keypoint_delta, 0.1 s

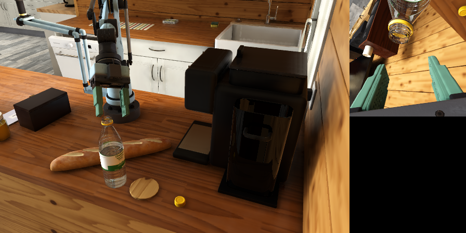R -165 366 643, 12 72 -68, 85 28 44, 60. Camera 633, 0 51 86, 100 1 0

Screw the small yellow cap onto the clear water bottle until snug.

R527507460524509503480531544
